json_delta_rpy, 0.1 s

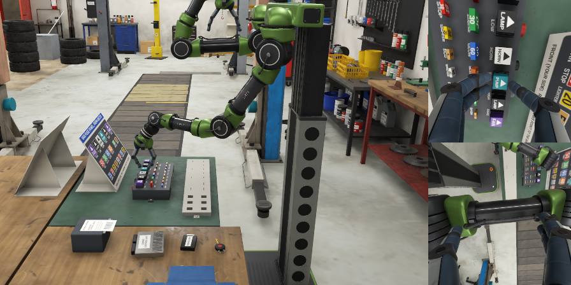R 258 -224 1500, 0 0 -100, 100 0 0, 126, tips 0 -75 146, 12 74 147, -12 74 147. L 634 -28 874, 0 5 -100, 100 0 0, 28, tips 0 23 145, 12 -22 146, -12 -22 146. Base. Camera 358 1816 1647, -3 -94 -33, -100 2 2

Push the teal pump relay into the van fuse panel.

{"left": {"position": {"x": -9.6, "y": 17.1, "z": 8.1}, "rotation": {"roll": 0.1, "pitch": 0.0, "yaw": 0.6}, "grip": 0.30, "index": {"index_x": 0.0, "index_y": -1.1, "index_z": -0.1}}}
